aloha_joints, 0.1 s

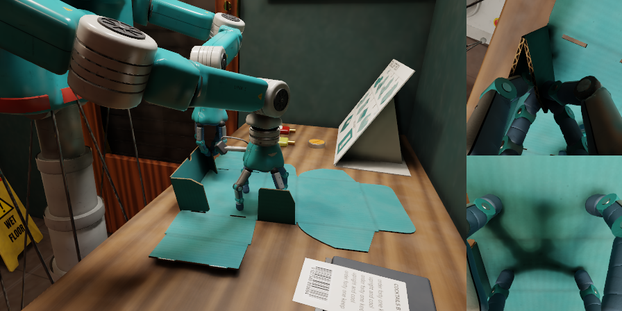R joints 67 14 -73 58 70 -77 11, 502 -49 16, 0 1 -100, 70 72 1, 96, tips 0 -55 123, 54 0 124, 0 54 123, -55 0 124. L joints 70 30 -84 106 71 -80 -22, 357 71 67, 0 1 -100, 38 93 1, 0, tips 0 5 119, 9 0 123, 0 -8 121, -10 0 121. Torso joints 480. Base. Camera 563 -654 340, -19 92 -35, 98 20 1
[1.226, 0.531, -1.460, 1.847, 1.236, -1.401, -0.376, 0.00, 0.000, 0.005, 0.119, 0.009, 0.000, 0.123, 0.000, -0.008, 0.121, -0.010, 0.000, 0.121, 1.167, 0.241, -1.281, 1.015, 1.219, -1.340, 0.193, 0.76, 0.000, -0.055, 0.123, 0.054, 0.000, 0.124, 0.000, 0.054, 0.123, -0.055, 0.000, 0.124, 0.480, 0.000, 0.000, 0.000]

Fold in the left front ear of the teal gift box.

[1.188, 0.551, -1.411, 1.823, 1.225, -1.413, -0.129, 0.00, 0.000, -0.001, 0.115, -0.016, 0.000, 0.101, 0.001, 0.015, 0.103, 0.014, 0.000, 0.104, 1.153, 0.223, -1.290, 0.976, 1.215, -1.319, 0.173, 0.76, 0.000, -0.055, 0.123, 0.058, 0.000, 0.124, 0.000, 0.054, 0.123, -0.058, 0.000, 0.125, 0.479, 0.000, 0.000, 0.000]
